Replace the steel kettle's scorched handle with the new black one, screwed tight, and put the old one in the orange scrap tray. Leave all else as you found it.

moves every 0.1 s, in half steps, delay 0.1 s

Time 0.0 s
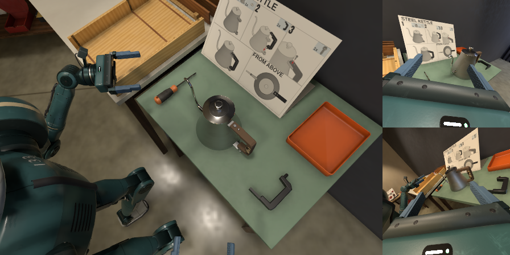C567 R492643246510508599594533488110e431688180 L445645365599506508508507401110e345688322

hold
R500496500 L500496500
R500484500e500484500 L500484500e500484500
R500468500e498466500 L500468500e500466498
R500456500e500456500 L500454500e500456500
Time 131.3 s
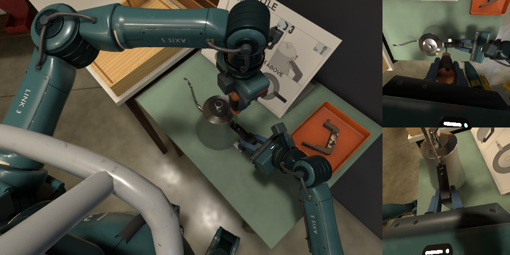C567 R523669312447562558574501567022e558657209 L515623319500600501528501404031e440573327

L499506502498602500500
L499506502499602502500
L499506504497602503500
L501506504497600503500
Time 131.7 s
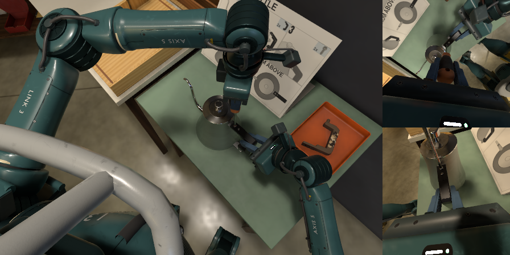C567 R523669312447562558574501567022e559657209 L515623319500600501455501411031e440575328

L500506502499600502500
L500504502498600500500
L500504502498594500500
L500504500499562502500
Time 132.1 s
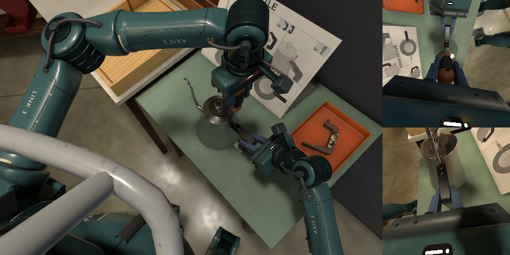C567 R523669312447562558574501567022e558657209 L515623320501600501408501462031e440578328

L500504498499526502500
hold
hold
L500504500499542502500
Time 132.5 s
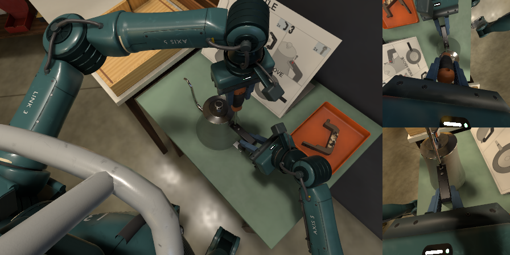C567 R523669312447562558574501567022e558657209 L515623320501600501404501472031e440578328

L502504500499580502500
L504504499499594502500
L502504500499590502500
L502504500499558502500
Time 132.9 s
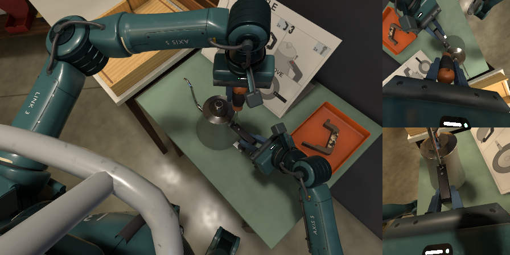C567 R523669312447562558574501567022e558657209 L516623320501600501405501531031e441579328

L500504498499524502500
hold
hold
L500504498499542502500
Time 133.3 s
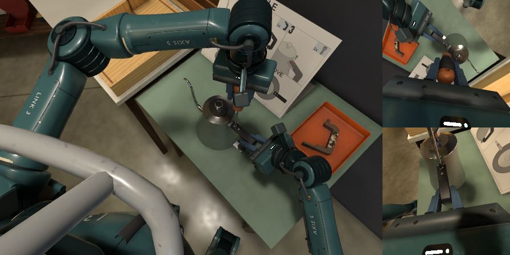C567 R523669312447562558574501567022e558657209 L516623320501600501408501540031e442579328

L501504498499580502500
L501504498499596502500
L501504498499592502500
L501504498499560502500
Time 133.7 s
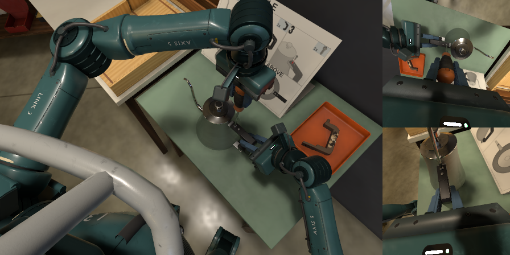C567 R523669312448562559575501566022e558657209 L517623320501600500445500584032e442580328

hold
hold
hold
L500500498500496500500
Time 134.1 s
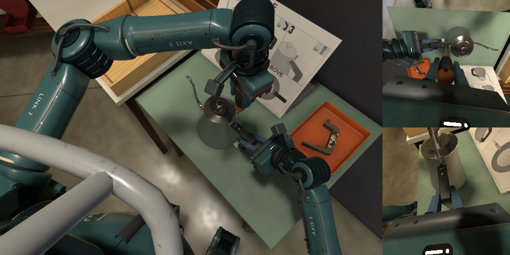C567 R523669312448561559576501565022e558657208 L517623320500600500452500588033e443580328

L500498498500482500500
L500492500498478500500
L500488500498482500500e501488498
L500488500500490500500e500488498
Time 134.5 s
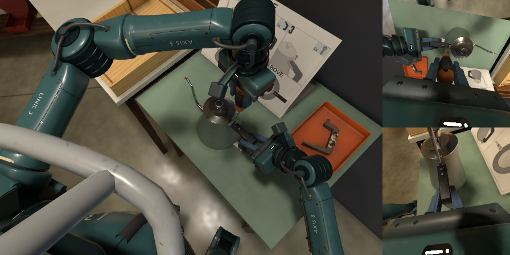C567 R523669312446561558574501567022e559657209 L517622320500600500442500581033e443579327

Le498490499
hold
hold
hold
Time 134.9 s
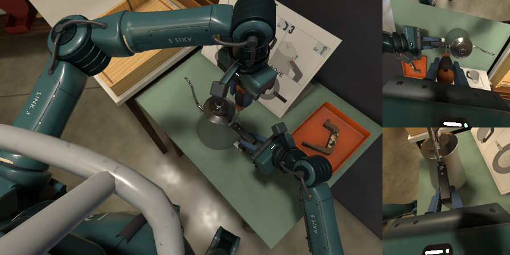C567 R523669312447561558574501567022e559657209 L517622320500600500440500580033e443578327

R500500498502500500518 L486466512500490500500
L474438527500476498500
L456438548502448493500
L441460564507418488500
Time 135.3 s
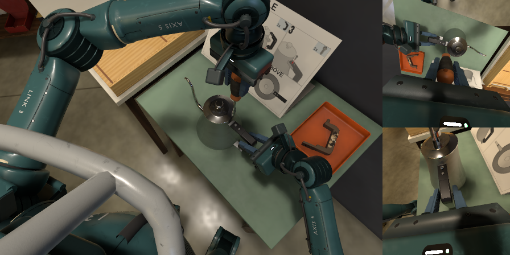C567 R523669312447561559574500567040e558657209 L512612325502600501425501566033e437573328

L439486571508404482500
R500500500500500500504 L444508567506404476500
R503496497 L451524561504404472500
R510488489500500500511 L454532557501404471500
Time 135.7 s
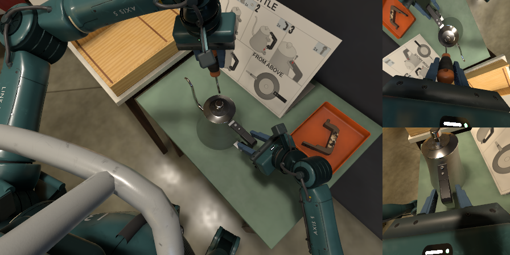C567 R523668312447561559574500567044e559657208 L500612340515598512401515501033e417575332

R518478479 L456538554498406467500
R524472472500500500507 L459540551495408462500
R529466468 L460542547492408459500
R533464465 L461544544489410455500
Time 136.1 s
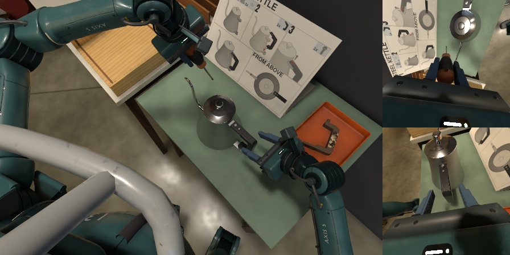C567 R528662306447561559574500567060e563654204 L491621351529593524431538438033e400583333

R534462463e520480472 L461548544484412452500
R533464465 L461552544481414449500
R527468469 L459556541480418445500
R523474476 L458560539478422442500
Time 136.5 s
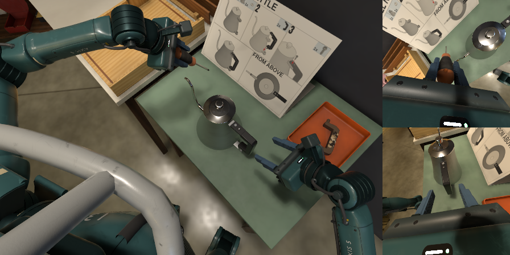C567 R535655299447561559574500567060e567649197 L482632361545582536499540408033e384594328

R514482482 L456568540475426438500
R508490490 L454576538476432436500
R505496495 L451590535483446438500
R502498500 L451596528493464444500
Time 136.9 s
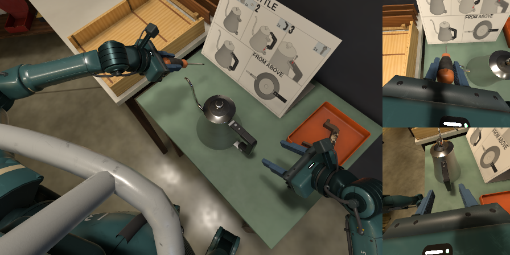C567 R538652296447561559574500567060e569648195 L473649369559565548556510418033e369606319

L463578517501482463500
L477554506506494482500
L484542502508500490500
L484540504508500492500
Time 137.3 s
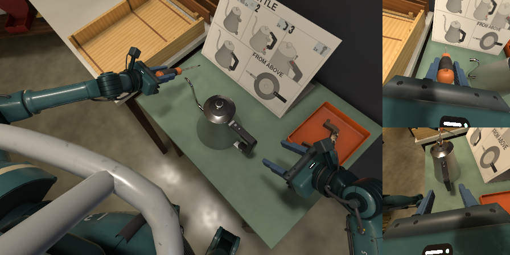C567 R538652296447561559574500567060e569648195 L467662371567551554563500422033e363614312

L486540501508500492500
L487546499508500490500
L486556495508502490500
L480564495506500492500
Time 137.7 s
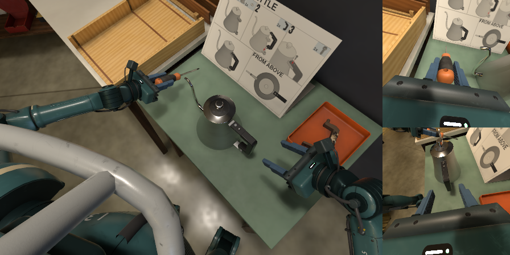C567 R538652296447561559574500567060e569648195 L464672371571543556562500422033e363627304

L482560492
L485554491
L490548492
L489554490
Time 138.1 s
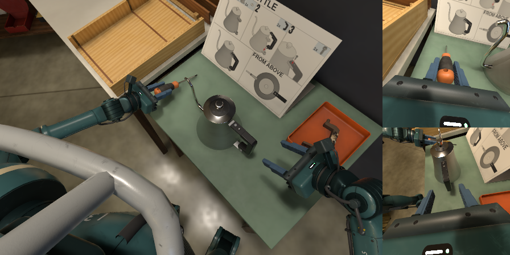C567 R538652296447561559574500567060e569648195 L461682371572538558563500422033e364636297

L496548491
L497534497
L498526499e510516489
L497520497499500502518
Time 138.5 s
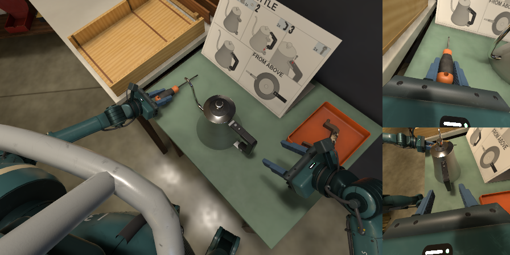C567 R538652296447561559574500567060e569647195 L459691370572539558563500422032e366641293

L500512498
L500508498
hold
hold
